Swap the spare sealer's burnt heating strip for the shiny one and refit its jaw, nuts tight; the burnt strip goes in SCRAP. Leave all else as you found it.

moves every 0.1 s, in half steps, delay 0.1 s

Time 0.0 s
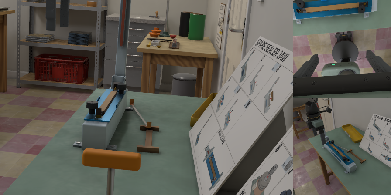C513 R451527532500600500492500400110e361469537

hold
B505500500
B519500500
B534500500
B542500500
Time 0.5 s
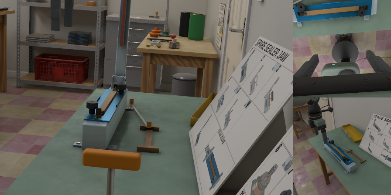C513 R458527532500600500492500400110e368469536

B540500500
B529500500
hold
hold
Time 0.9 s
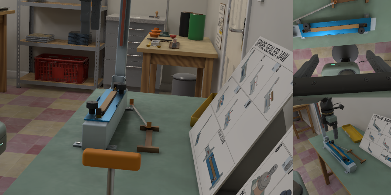C513 R472527531500600500492500400110e381469535

hold
hold
hold
hold
hold
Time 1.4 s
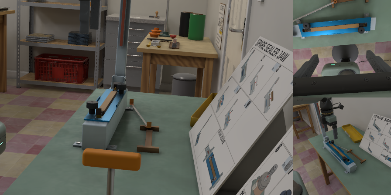C513 R470527531500600500492500400110e380469535

R504512479500500500460
R508526456500500500460
R512538437500500500460
R515542428500500500463
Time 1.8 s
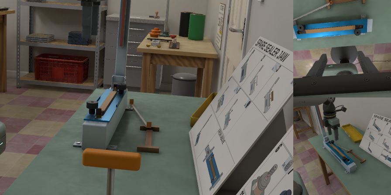C513 R472532522500600500492500400056e383469534

R513536438
R508524458
R504512479
hold
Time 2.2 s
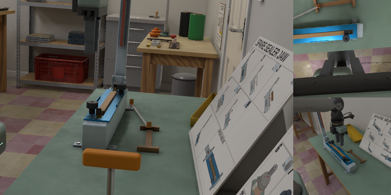C513 R474538513500600500492500400033e386469533

R500500500
hold
R500502500500504500497
R502512498500524500500
R504524497500548500500
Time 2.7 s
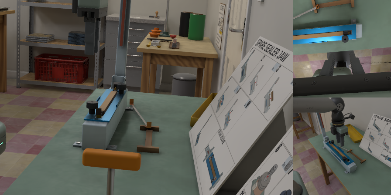C513 R474538512500600500491500400030e387469533

R503538495500574500500
R505548493500592500500
R504552491500602500500
R505554493500604500500
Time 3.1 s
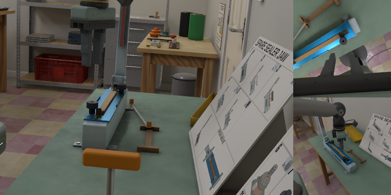C513 R475547511500600500435500424030e390469532

R505552493500602500500
R505548493500596500500
R503538495500574498500
R504524497500550498500
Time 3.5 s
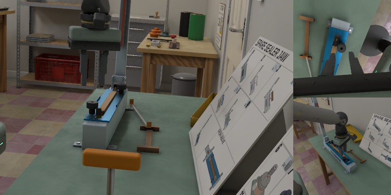C513 R476558509500600500401500488030e394470532

R502512498500526500500
hold
hold
hold
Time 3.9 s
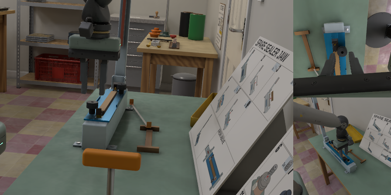C513 R476561509500600500400500504030e395470531

R500512500
R498526500
R498538500
R500544500
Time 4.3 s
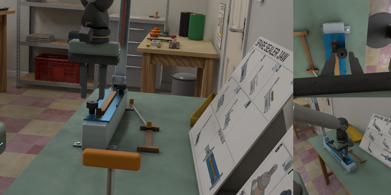C513 R476566509500600500400500504030e396470531

R500536500
R500524500
R500512500
R500506500500500500470
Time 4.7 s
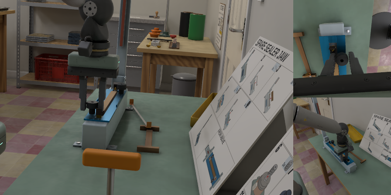C513 R476571509500600500400500504030e399471531

hold
hold
hold
R498508500498494502500
R498508500498464502500
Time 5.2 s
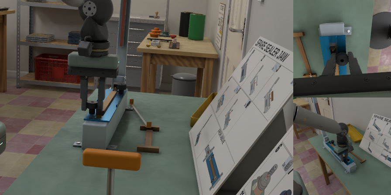C513 R476571509501600500400501504026e399471531

R498508500500430502500
R500508500500414502500
R500508500500410500500
R500508500500410500500
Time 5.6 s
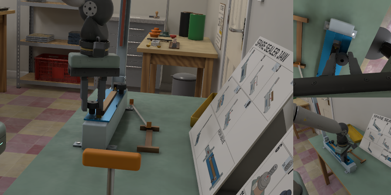C513 R476571509500600500407500462026e399471531

R498506500498408500500
R498502500498408500500
R498500500498410502500
R498498500498410502500
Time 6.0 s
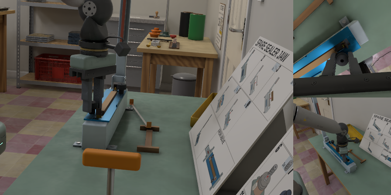C513 R477571509501600500458500409026e398471530

R498498500500414502500
R498498500500444502500
hold
hold
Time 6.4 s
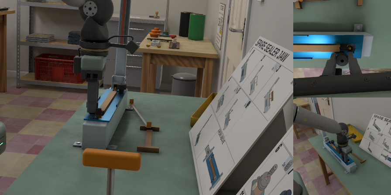C513 R477571509501600500505500400025e398471530

hold
R498498500500498500510
R498498500498498500506
hold
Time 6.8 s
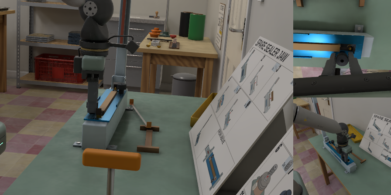C513 R476571509501600500506500400031e398471530

hold
hold
hold
R500490500
R500480500500508500500
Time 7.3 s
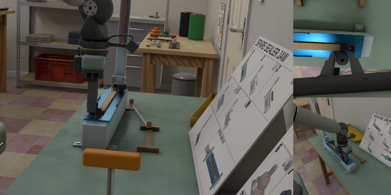C513 R476570509500600499506499400031e398471530

R500480500502542500500
R500486500502580500500
R500494500500598500500
R500498500500600500500
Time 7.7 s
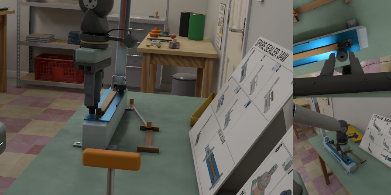C513 R476567509501600500466500406031e396470530

R500500500500600500500
R500500500500602500500
R500500500500602500500
R500500500502600500500
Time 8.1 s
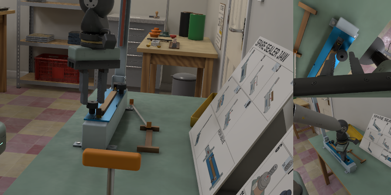C513 R476566509500600499410500456031e397470531

R500500500502600500500
R500500500500600500500
R500500500500600500500
R500500498500602500500
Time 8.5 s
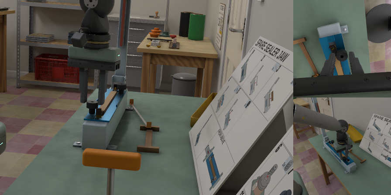C513 R476566509500600500405500530031e397471531

R500500500500602500500
R500500502500594500469
R500500500500558500500
hold
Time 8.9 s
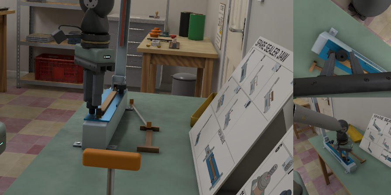C513 R476566509500600500449500586031e397471531

hold
hold
hold
R500500500500492500500
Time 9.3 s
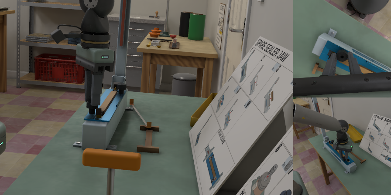C513 R476566509500600500450500587025e397471531

R500500500500454500500
R500500500500412500500
R500500500500392500500
R500500500500390500500
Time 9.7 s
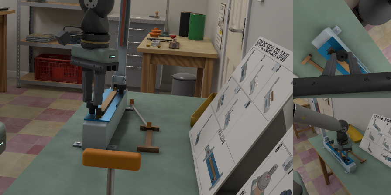C513 R476566509500600500412500548025e397471531

R500500500500390500500
R500500500500388500500
R500500500500388500500
R498500500500390500500
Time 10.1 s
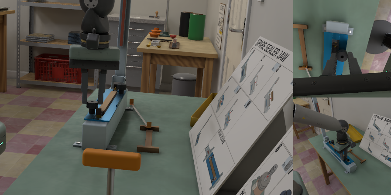C513 R476566509500600500406500466025e397471531

R498500500500390500500
R498500500500390500500
R498500500500390500500
R498500500500390500500
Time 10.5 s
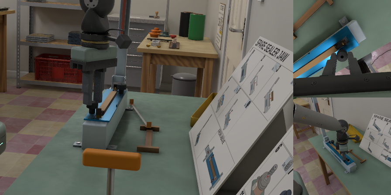C513 R477566509500600500452500412025e397471531

R498500500500390500500
R498500500500390500500
R498500500500390500500
R498500500500390500500
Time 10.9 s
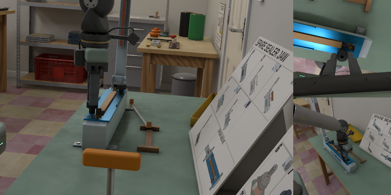C513 R477566509500600500543500410025e396470530

R498500500498388500500
R498500500498390500500
R498500500500390500500
R498500500500388500500
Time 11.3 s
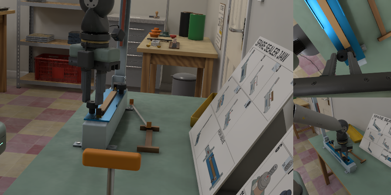C513 R476566509500600500596500472025e396471530

R498500500500390500500
R500500500500390500500
R500500500500390500500
R500500500500398500500
